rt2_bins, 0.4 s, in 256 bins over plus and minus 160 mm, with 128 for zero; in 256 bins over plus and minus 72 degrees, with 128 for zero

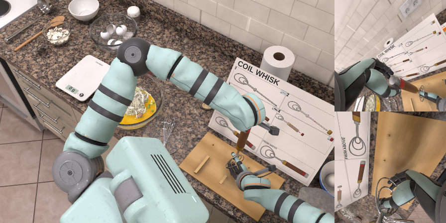R 452 5 83, 56 82 -11, -6 -9 -99, 41, tips 15 14 105, 19 72 106, 4 64 107. L 447 -8 331, -1 -2 -100, -93 -37 1, 34, tips 13 -16 104, 18 -63 105, 3 -62 105. Base. Camera -136 -192 1197, 45 37 -81, 61 -79 -2

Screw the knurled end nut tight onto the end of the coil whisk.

0 128 127 128 128 128 128 171 128 128 128 128 128 128 128 128 128 128 127 129 129 128 182 148 128 128 128 128 128 128 128 128 128 128 128 128
